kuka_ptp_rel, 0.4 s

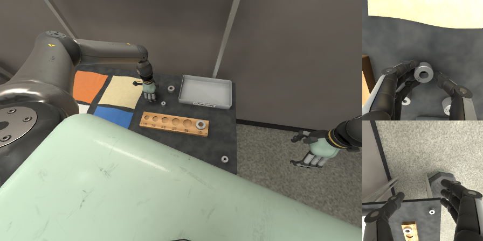R joints 115 67 -129 121 -72 0 -53, 416 -361 193, -1 0 -100, -97 -24 1, 77, tips 0 -48 145, 23 46 147, 0 47 147, -23 46 147. L joints 75 52 -107 78 -60 -4 -50, 525 400 22, 0 0 -100, 97 23 0, 38, tips 0 31 145, 23 -15 147, 0 -25 147, -23 -10 147. Torso joints 880. Base. Camera 112 25 736, 41 17 -90, 39 -92 0

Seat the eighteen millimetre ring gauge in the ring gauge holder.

R: PTP_REL {A1 0.02, A2 0.06, A3 0.00, A4 0.07, A5 -0.02, A6 -0.03, A7 0.01}
R: GRIP(76.7)
L: PTP_REL {A1 1.07, A2 0.83, A3 0.43, A4 1.50, A5 -1.36, A6 -0.14, A7 0.52}
L: GRIP(22.5)
L: SET_thumb({thumb_x 0.0, thumb_y -12.5, thumb_z -3.9})
L: SET_index({index_x 0.0, index_y 5.8, index_z -1.8})
L: SET_middle({middle_x 0.0, middle_y 6.3, middle_z -1.8})
L: SET_ring({ring_x 0.0, ring_y 4.9, ring_z -2.6})
